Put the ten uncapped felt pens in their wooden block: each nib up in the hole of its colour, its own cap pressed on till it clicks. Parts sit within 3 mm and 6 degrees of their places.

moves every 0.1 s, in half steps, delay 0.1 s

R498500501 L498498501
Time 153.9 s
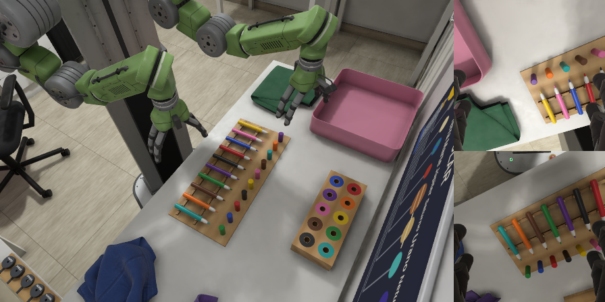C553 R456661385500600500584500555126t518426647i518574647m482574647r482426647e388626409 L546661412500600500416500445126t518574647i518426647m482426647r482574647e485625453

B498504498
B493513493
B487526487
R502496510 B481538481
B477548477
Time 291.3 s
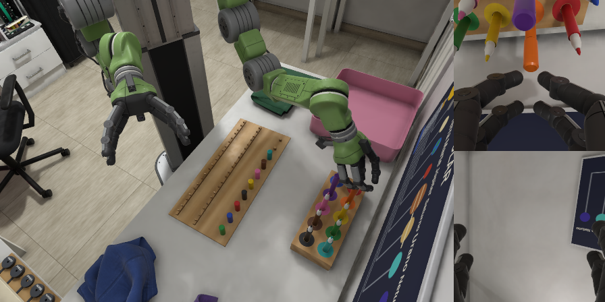C553 R455611343533521408593510535126t518426647i518574647m482574647r482426647e407658440 L577671353544582462566499575013t518515647i518486647m482487647r482512647e517650440

Lt500495500i500506500m500505500r500494500
L499500503t500494500i500506500m500506500r500495500
L498502501t500494500i500505500m500505500
L498504501t500497499i500504498m500504498r500496498
Lt500492496i500513494m500513494r500487494
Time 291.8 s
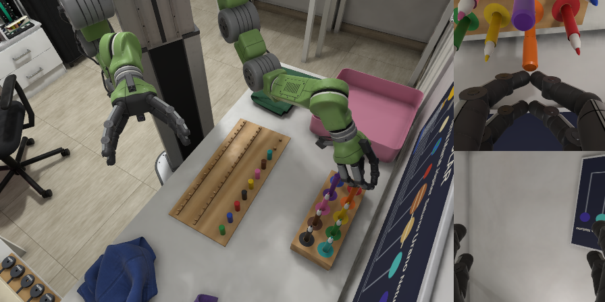C553 R455611343533521408593510535126t518426647i518574647m482574647r482426647e407658440 L577671353544582462566499575000t518507647i518493648m482493648r482507648e517650440

L499508503t500496498i500508497m500507497r500493497
L499518503r500493497
L499528503m500507498
L498540504t500493497i500509497m500510496r500489496
L498544504t500487495i500516493m500517492r500482492
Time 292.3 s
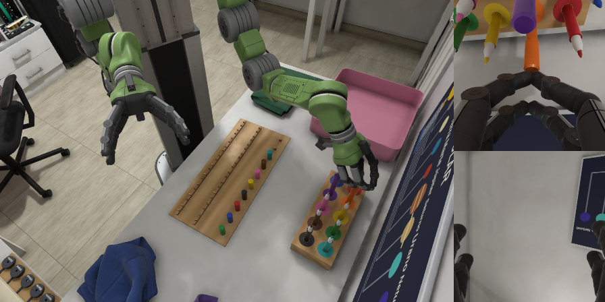C553 R455610343533521408593510535126t518426647i518574647m482574647r482426647e407658440 L577672352545581461566499575000t518508647i518496646m482494647r482506647e517651440

L499544503t500484492i500520490m500522488r500477488
hold
hold
L500518504t501486493i500516492m500518490r500482490
L500496504t501496496i500503497m500506495r500495495
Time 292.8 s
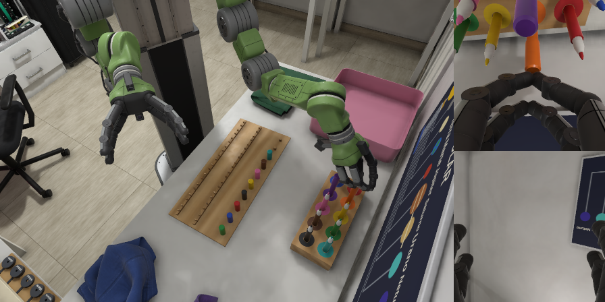C553 R454611343533521408593510535126t518426647i518574647m482574647r482426647e407658440 L576673352545581461566499575000t517508647i518497645m482494647r482504647e517651440

L501482502t501509499i500488501m500491499r500510499
L497472507t501513500i500483501m500486500r500516500
L479470523t500512501
L459478540500502500500m500491501
L440496559500504500500
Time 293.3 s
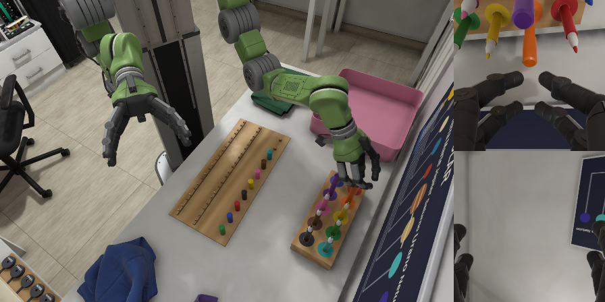C553 R455611342533521408593510535126t518426647i518574647m482574647r482426647e407658440 L574668355544582462566499575022t519520646i518482646m482482646r482518647e515652442

L426514573500506500500
L418528580500508500500
L416536581500508500500
L416542581500506500500
L416546581500506500500
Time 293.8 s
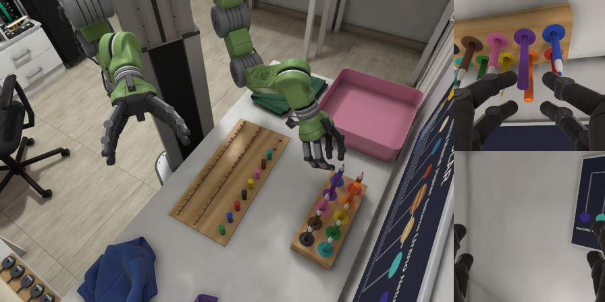C553 R455611343533521408593510535126t518426647i518574647m482574647r482426647e407658440 L556673372542581459570499571025t518521647i518480646m482480647r482521647e505661459

L419546582500506500500
L419550582500506500500
L420552579500506500500
L422554578501508502500
L429552571501506502500
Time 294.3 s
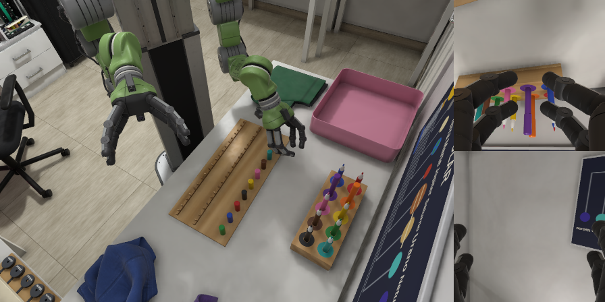C553 R455611343533521408593510535126t518426647i518574647m482574647r482426647e407658440 L535685393540581457574499567025t518521647i518480646m482480647r482521647e493668488

L439548560500506500500
L457538541
L476528525
L490514511
L497504502
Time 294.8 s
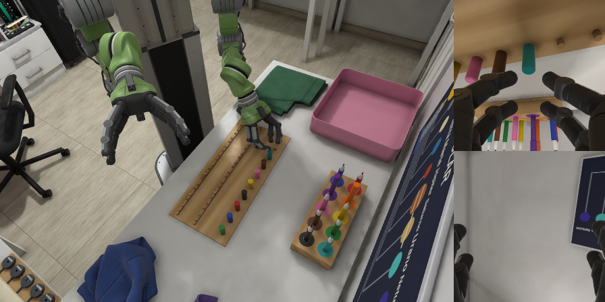C553 R455611343533521408593510535126t518426647i518574647m482574647r482426647e407658440 L521697407538581455577499564025t518521647i518480646m482480647r482521647e492667509

hold
hold
L504508495
L510516489498500501500
L514522484
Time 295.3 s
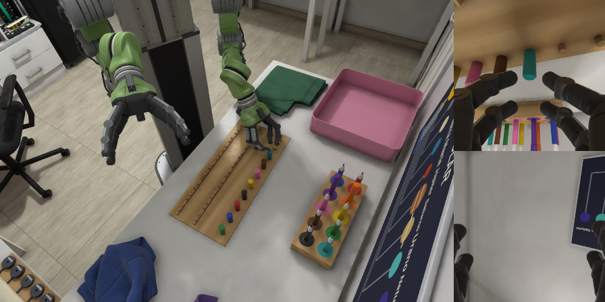C553 R455611343533521408593510535126t518426647i518574647m482574647r482426647e407658440 L521698406538581455577500564025t518521647i518480646m482480647r482521647e492667509

L514524481
L510520486
L506510491500500500500t500497500i500502500m500503500r500497500
L503506498t500495500i500504500m500505500r500495500
Lr500495500
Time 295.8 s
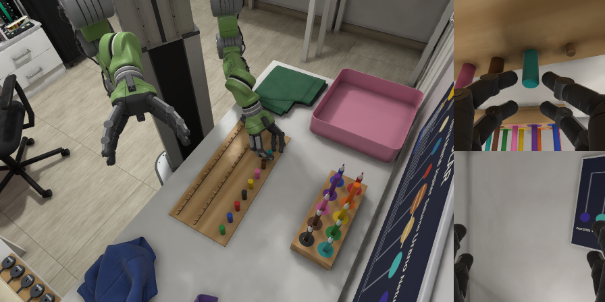C553 R455611343533521408593510535126t518426647i518574647m482574647r482426647e407658440 L524703402538581455577500564021t518518647i518481646m482482647r482519647e491668506

L501500502t500495500i500504500m500505500r500495500
Lt500496500i500504500m500505500r500495500
Li500504500
Lt500497498i500505498m500504498r500495498
L498498501t500492496i500512495m500510495r500489495
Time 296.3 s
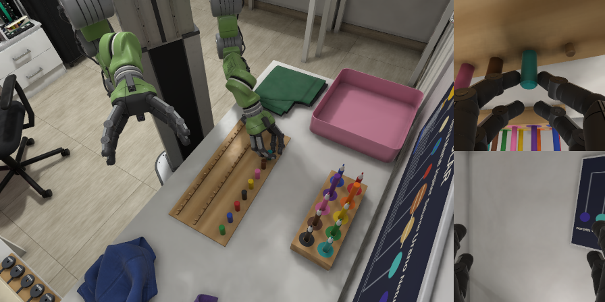C553 R455611343533521408593510535126t518426647i518574647m482574647r482426647e407658440 L525703402538581455577500564015t518514647i518484647m482488646r482512647e491668506

L498486501t500487494i500519492m500516492r500483492
L499468498i500519492m500514493r500485493
L504444488t500487495m500512495
L510424475
L517416449
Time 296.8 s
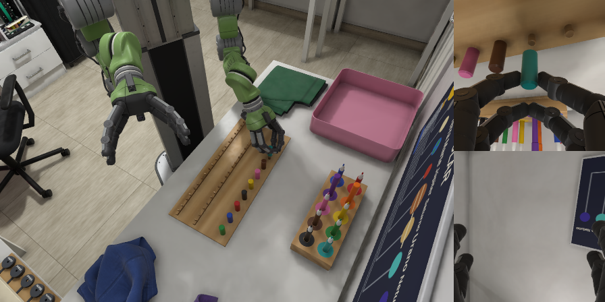C553 R455611343533521408593510535126t518426647i518574647m482574647r482426647e407658440 L525695401537581455577500564012t518513646i518486646m482494643r482505643e491668503

L526420425
L531430407
L536438399
L538446396
L537454394
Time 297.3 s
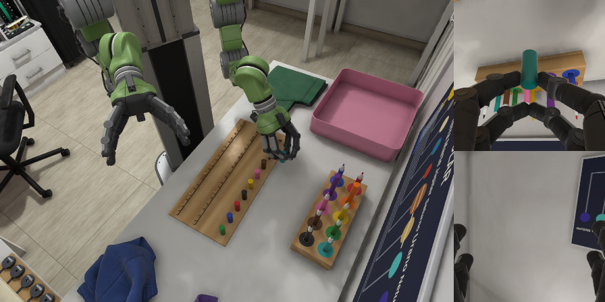C553 R455611342533521408593510535126t518426647i518574647m482574647r482426647e407658440 L534675375537581455577500564012t518513646i518486646m482494643r482505643e497665468

L538460391
L538466391
L539472390
L540476387
L540480387
